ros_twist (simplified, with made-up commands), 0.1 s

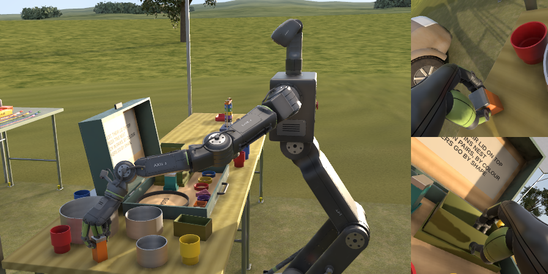R 486 -46 62, 59 -3 -81, 81 -3 59, 20, tips 15 30 124, 24 64 125, 7 64 125, -10 41 61, -22 39 55. L 550 665 63, 0 -1 -100, -52 -86 1, 29, tips 15 -24 124, 23 -68 125, 6 -68 125, -10 -41 58, -21 -40 52. Base. Camera -69 1691 668, 25 -94 -24, -97 -26 -2

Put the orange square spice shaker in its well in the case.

right_twist: {linear: {x: 0.000, y: 0.000, z: 0.000}, angular: {x: 0.00, y: 0.00, z: 0.00}}
right_gripper: {position: 0.019}
right_thumb: {thumb_x: 0.000, thumb_y: 0.000, thumb_z: 0.000}
right_index: {index_x: 0.000, index_y: 0.000, index_z: 0.000}
right_middle: {middle_x: 0.000, middle_y: 0.000, middle_z: 0.000}
right_ring: {ring_x: 0.000, ring_y: 0.001, ring_z: 0.010}
right_little: {little_x: 0.000, little_y: 0.000, little_z: 0.000}
left_twist: {linear: {x: 0.001, y: 0.009, z: 0.070}, angular: {x: 0.00, y: 0.00, z: 0.00}}
left_gripper: {position: 0.014}
left_thumb: {thumb_x: 0.000, thumb_y: 0.000, thumb_z: 0.000}
left_index: {index_x: 0.000, index_y: 0.000, index_z: 0.000}
left_middle: {middle_x: 0.000, middle_y: 0.000, middle_z: 0.000}
left_ring: {ring_x: 0.000, ring_y: 0.000, ring_z: 0.000}
left_little: {little_x: 0.000, little_y: 0.000, little_z: 0.000}
cmd_vel: {linear: {x: 0.000, y: 0.000}, angular: {z: 0.00}}
